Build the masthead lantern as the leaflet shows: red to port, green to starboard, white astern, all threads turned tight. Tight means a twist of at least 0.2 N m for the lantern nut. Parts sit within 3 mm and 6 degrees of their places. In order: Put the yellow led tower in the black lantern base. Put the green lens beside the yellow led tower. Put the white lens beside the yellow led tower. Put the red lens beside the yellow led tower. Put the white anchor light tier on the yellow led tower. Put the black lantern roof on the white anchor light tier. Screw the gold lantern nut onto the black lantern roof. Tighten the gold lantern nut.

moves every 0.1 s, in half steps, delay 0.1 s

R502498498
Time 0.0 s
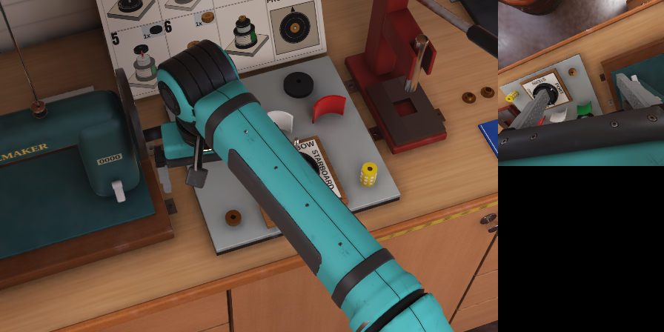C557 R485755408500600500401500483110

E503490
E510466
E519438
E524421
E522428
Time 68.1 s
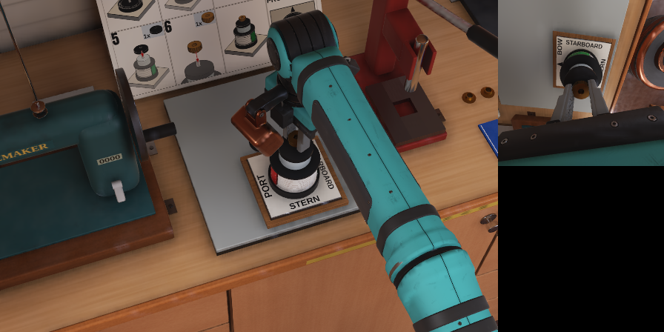C557 R519772438500600500554500416024

R501498498500628500500
R501498498500628500500
R500498498500628500500
R502498498500628500500
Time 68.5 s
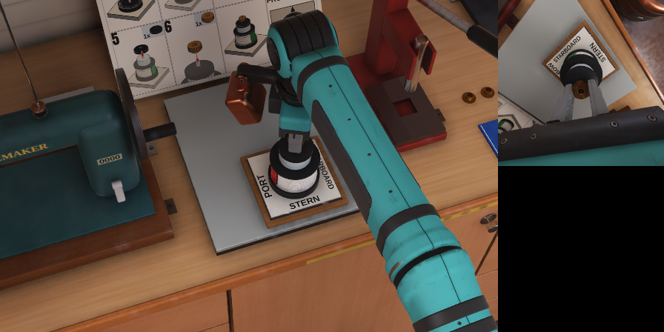C557 R519772438500600500474500404024

R501498497500628500500
R502498499500628500500
R501498499500628500500
R501498498500628500500
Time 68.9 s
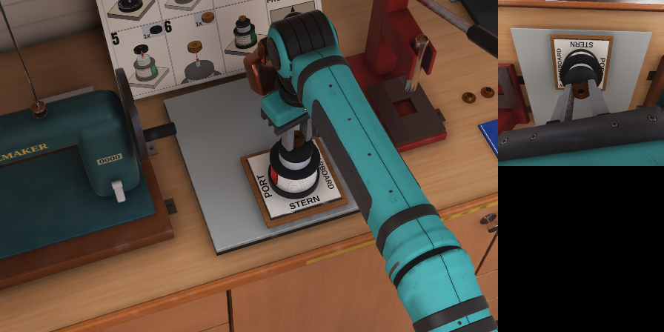C557 R519772438500600500411500454024

R501498498500628500500
R500498498500628500500
R500498498500628500500
R501498498500628500500
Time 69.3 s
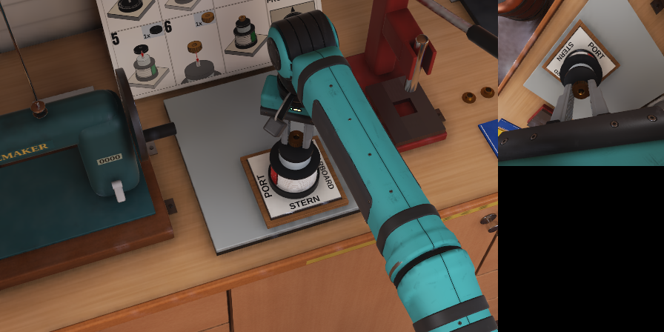C557 R519772438500600500406500535024

R502498499500628500500
R502498499500628500500
R501498498501628498500
R501498498501628498500
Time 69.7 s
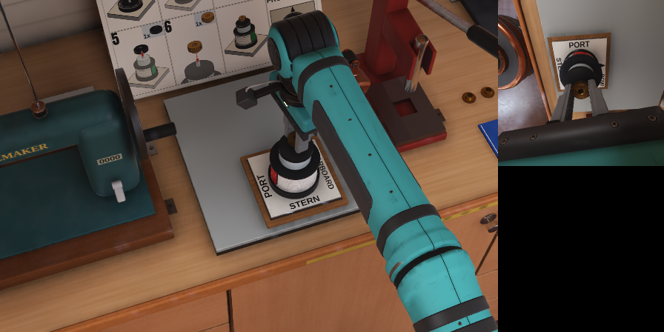C557 R519772438500600500463500593024

R501498498500628500500
R502498498500628500500
R502498498500626500500
R501498497500610500500
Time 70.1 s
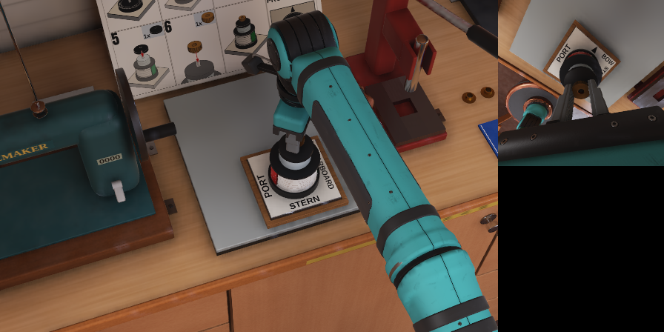C557 R519772438500600500544500590024

R501498497500588500500
R501498499500552500500
hold
hold
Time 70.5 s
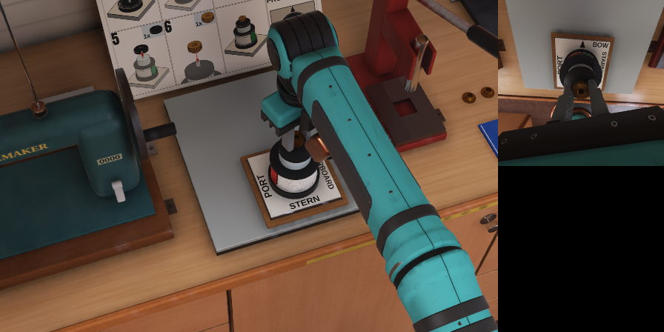C557 R519772438500600500582500557024

R501498498500500500500
hold
R501498498500500500511
hold
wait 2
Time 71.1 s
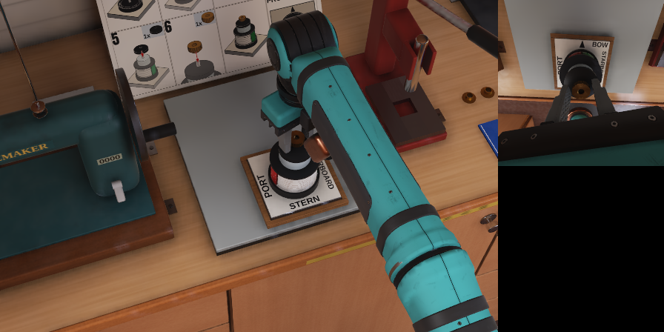C557 R519772438500600500582500557035

R502496497500496500500
R501496498500472500500
R501496498500444500500
R501498498500410500500
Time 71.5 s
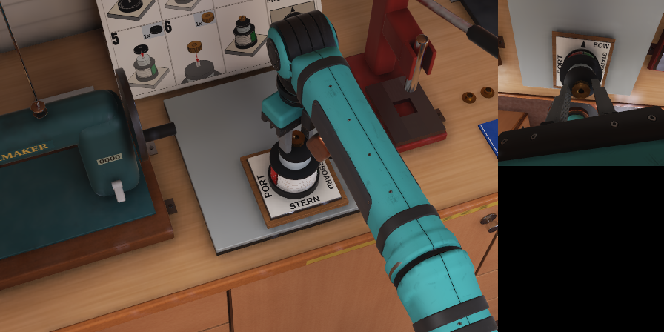C557 R519772438500600500576500565035

R501498499500388500500
R500498497500376500500
R501498497500372500500
R501498498500372500500
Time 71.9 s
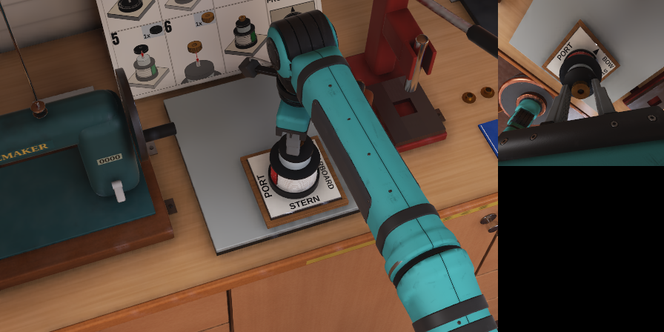C557 R519772438500600500515500599035

R502498498500372500500
R502498498500372500500
R501498498502372501500
R501496498502372501500
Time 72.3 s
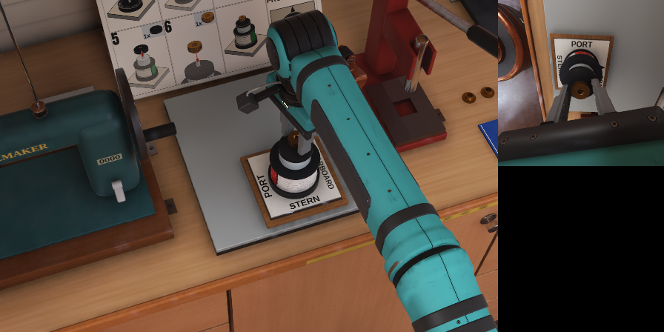C557 R519772438500600500436501577035

R503496497500372500500
R503496498500372500500
R501498497500372500500
R502498498500372502500
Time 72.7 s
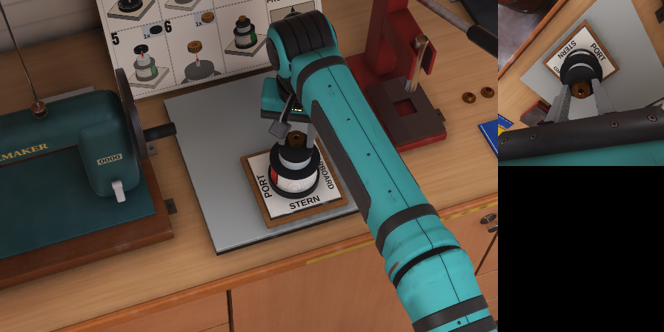C557 R519772438500600500400500505035

R500498498500372500500
R502498499500372500500
R501498498500372500500
R501496498499372502500
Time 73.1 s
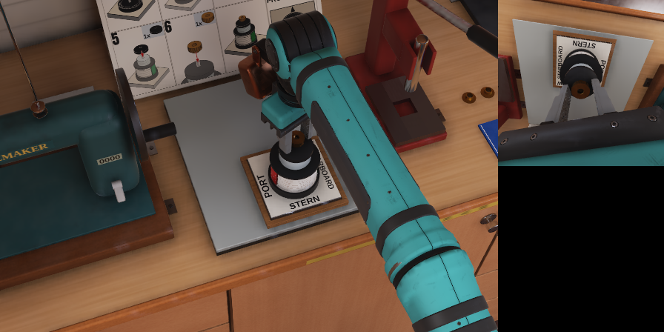C557 R519772438501600500429501429035

R502496499498372501500
R502498499500372500500
R501498498500372500500
R502498498500372500500
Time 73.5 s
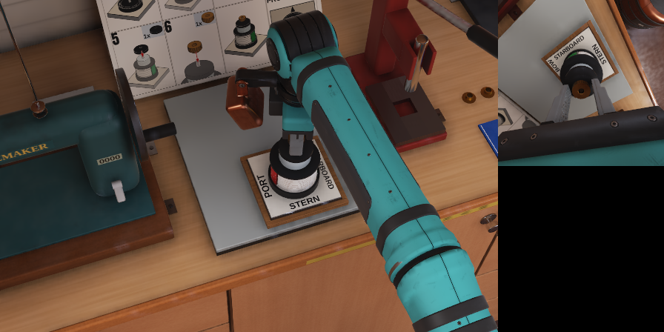C557 R519772438500600500505500400035

R502496498500372500500
R503498499500372500500
R501498498500376500500
R500498497499392499500
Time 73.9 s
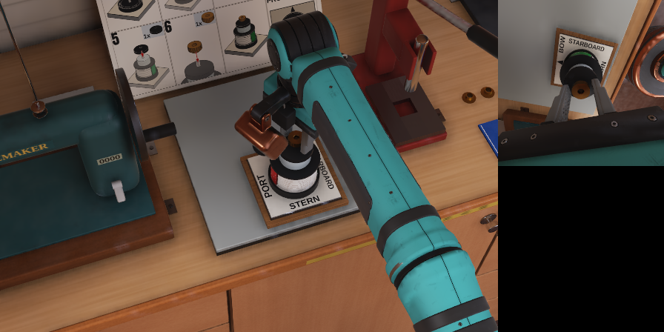C557 R520772438500600501577500437035

R501498497499414498500
R501496497500448500500
hold
hold
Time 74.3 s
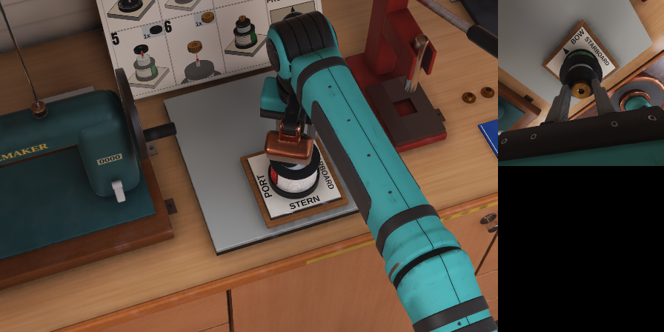C557 R519772438500600500598500481035

R502498500500500500500
hold
hold
R502498498500500500465
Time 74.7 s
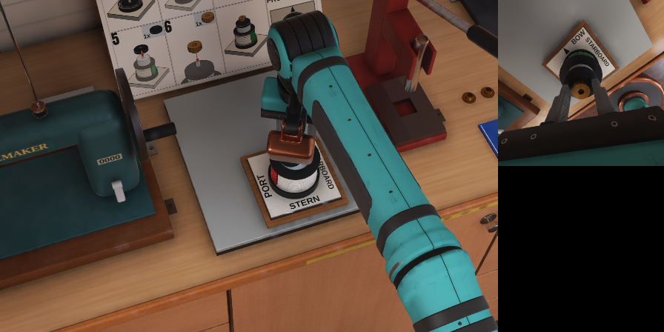C557 R519772438500600500598500482035

hold
hold
hold
R500498498500504500500
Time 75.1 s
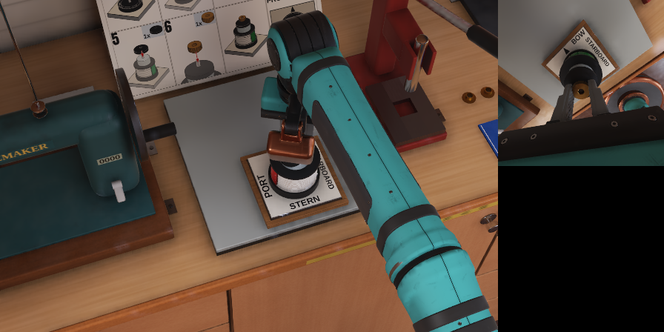C557 R520772438500600500598500482024

R500498498500528500500
R500498498500556500500
R501498498500590500500
R501498497500612500500
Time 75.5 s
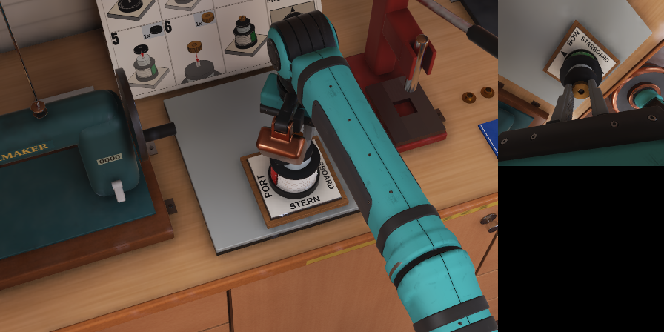C557 R520772438500600500592500460024

R501498497500624500500
R500498497500628500500
R500498497500628500500
R501498498500628500500
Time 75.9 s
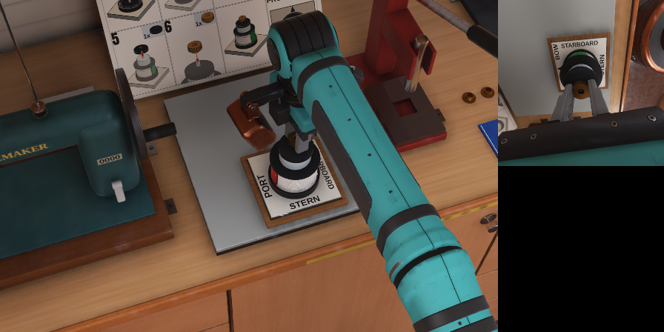C557 R520772438500600500535500406024

R501498498500628500500
R500498498500628500500
R500498498500628500500
R499498498500628500500
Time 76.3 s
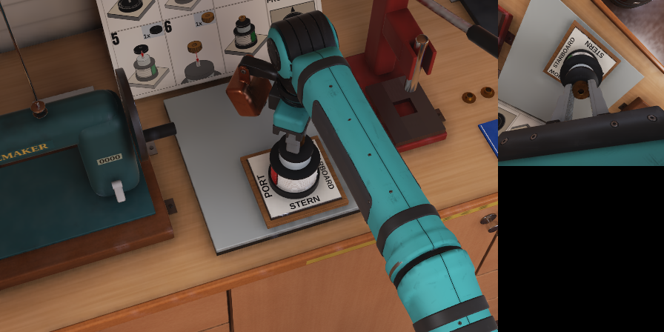C557 R520772438500600500455500411024

R499498498500628500500
R501498499501628499500
R501498498500628500500
R501498498500628500500
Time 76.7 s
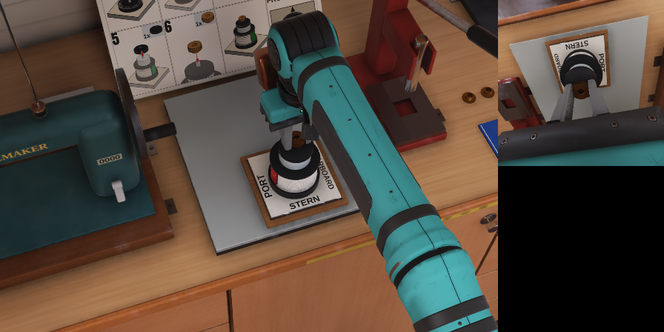C557 R519772438500600500404500474024

R500498498500628500500
R500498498500628500500
R502498499500628500500
R502498499500628500500
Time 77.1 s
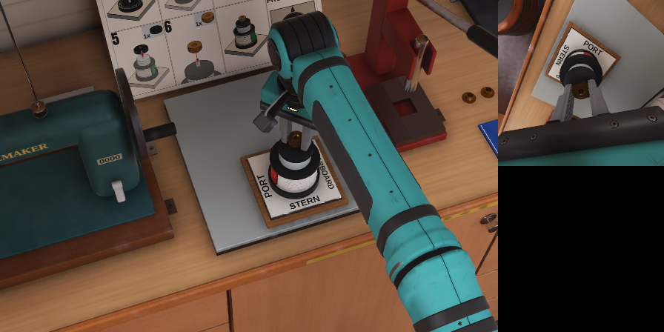C557 R519772438500600500416500554024

R502498499500628500500
R501498498500630500500
R501498498500630500500
R501498498500628500500
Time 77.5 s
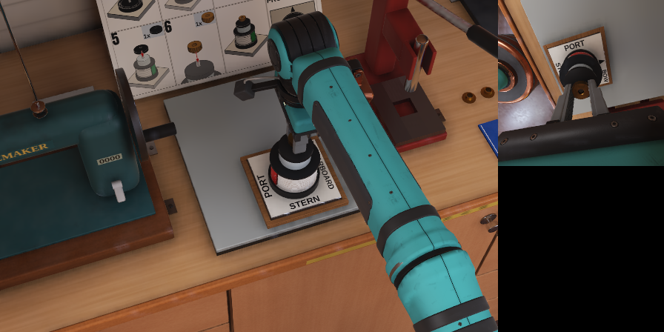C557 R519772438500600500484500599024

R502498498500628500500
R502498498500624500500
R501498497500610500500
R501498497500586500500
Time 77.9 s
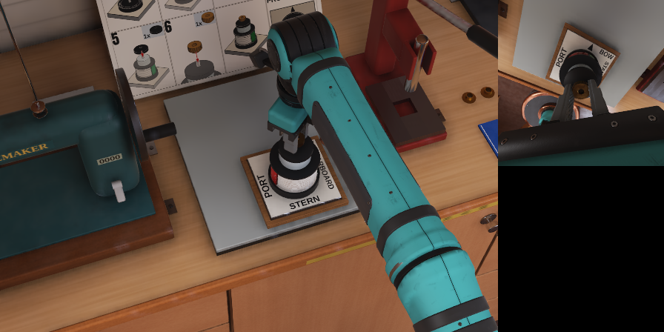C557 R519772438500600501561500579024

R501498499500552500500
hold
hold
hold
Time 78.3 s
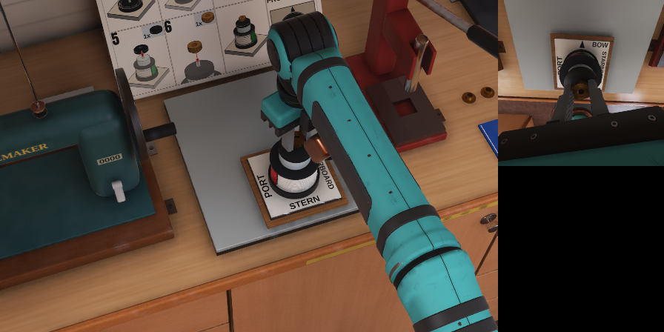C557 R519772438500600500582500557024

R501498498500500500511
hold
hold
hold
R502496497500496500500
